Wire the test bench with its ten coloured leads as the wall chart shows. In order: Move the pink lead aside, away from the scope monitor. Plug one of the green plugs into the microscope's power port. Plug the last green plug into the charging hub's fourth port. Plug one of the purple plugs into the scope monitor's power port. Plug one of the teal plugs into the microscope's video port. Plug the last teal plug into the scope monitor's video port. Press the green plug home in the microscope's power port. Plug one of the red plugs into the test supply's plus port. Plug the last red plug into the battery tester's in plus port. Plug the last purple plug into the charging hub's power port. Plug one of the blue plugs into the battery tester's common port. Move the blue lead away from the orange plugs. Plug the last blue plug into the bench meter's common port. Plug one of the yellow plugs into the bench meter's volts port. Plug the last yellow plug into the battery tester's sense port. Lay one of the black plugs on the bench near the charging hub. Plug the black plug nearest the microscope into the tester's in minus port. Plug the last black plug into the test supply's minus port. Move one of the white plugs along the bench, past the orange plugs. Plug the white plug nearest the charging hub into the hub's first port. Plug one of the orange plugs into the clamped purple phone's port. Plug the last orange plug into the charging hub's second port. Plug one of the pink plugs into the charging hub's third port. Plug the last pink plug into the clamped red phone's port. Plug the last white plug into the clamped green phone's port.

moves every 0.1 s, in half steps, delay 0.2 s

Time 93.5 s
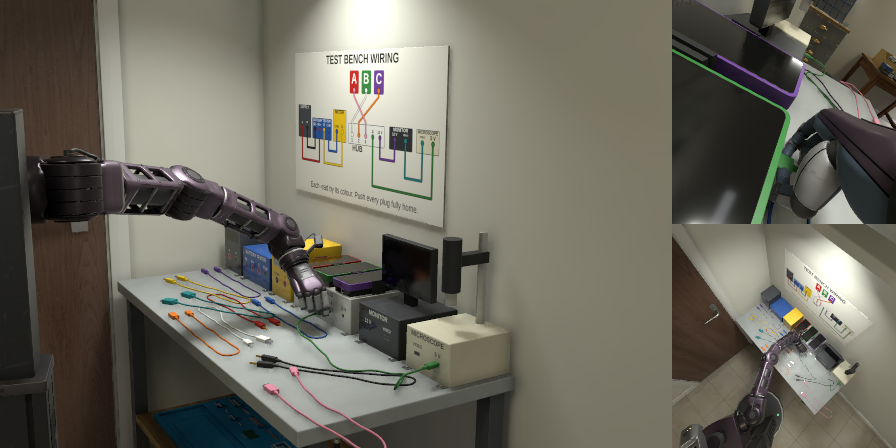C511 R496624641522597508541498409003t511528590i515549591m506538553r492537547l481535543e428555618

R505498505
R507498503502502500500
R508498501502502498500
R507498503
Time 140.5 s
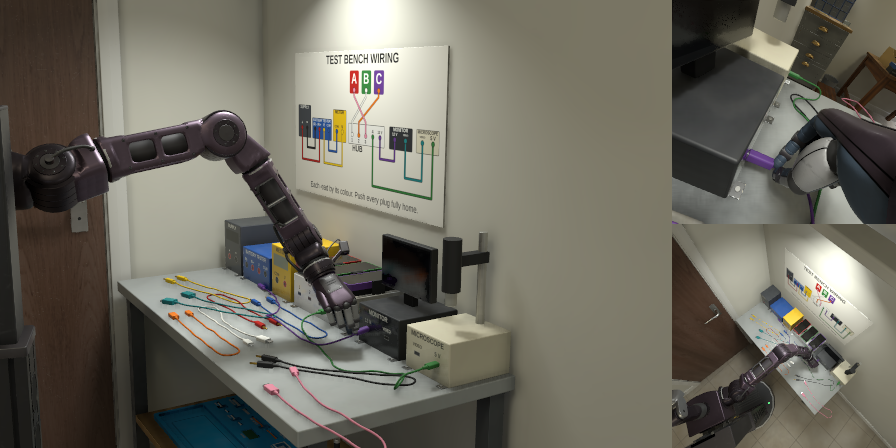C511 R511621609527596512542500409000t509534603i515543603m505537559r492534552l482533547e447528617

Ri499503501m500499501
Ri500498500
hold
hold
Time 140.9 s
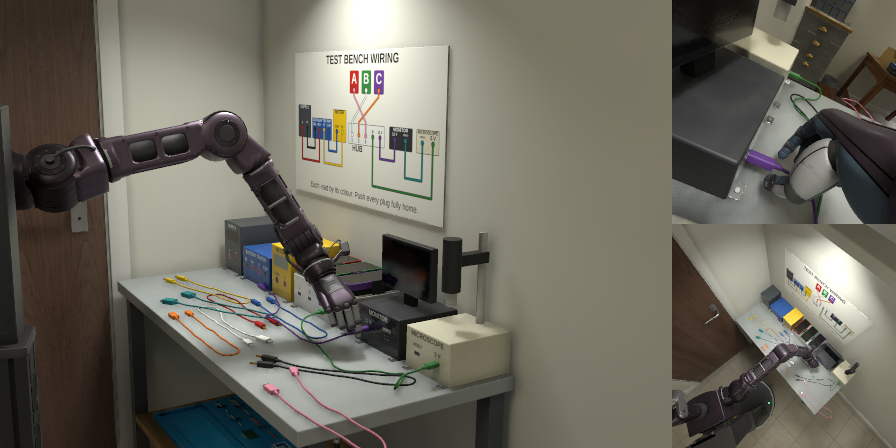C511 R511621609527596512542500409012t513523604i512558605m505537562r492534555l482533550e447528617

R496498501
R494488499
R491476497500498500500
R485464492500496500500
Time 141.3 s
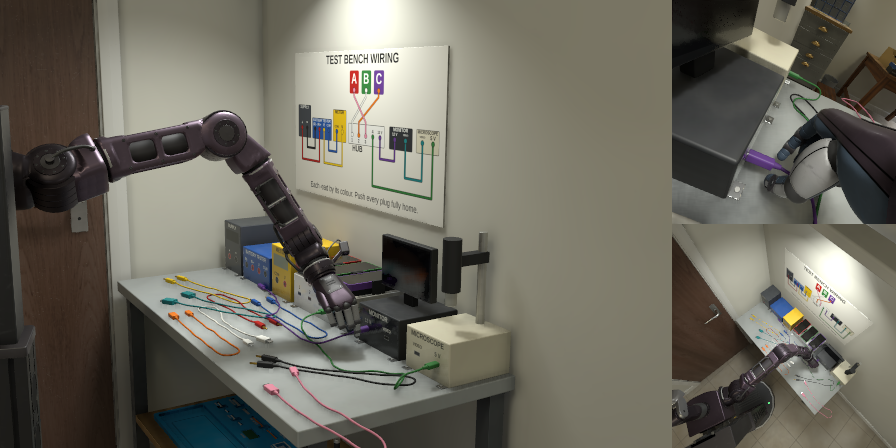C511 R511621609527596512542499409009t513524604i513555605m505536562r492534555l482533550e447528617

R478458488498494500500
R466450481498488500500
R457446475500484500500
R451444472500482500500
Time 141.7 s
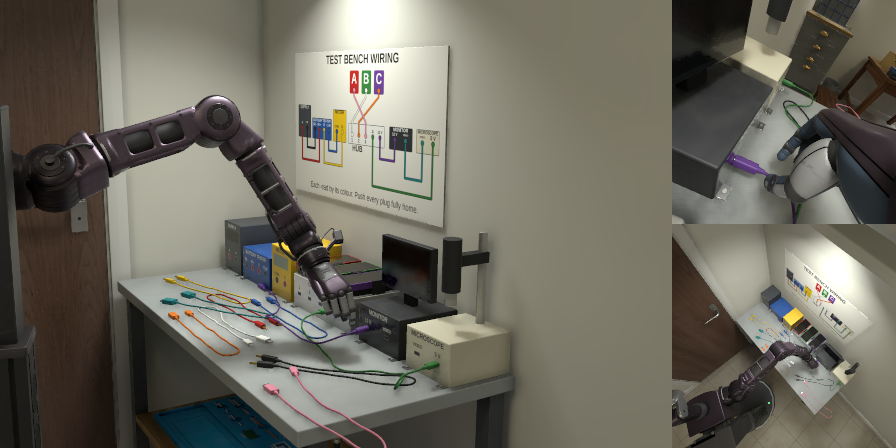C511 R508614607526596512545499411009t513524604i513555605m505536562r492534555l482533550e443521619

R453448473500484500500
R469468483
hold
hold
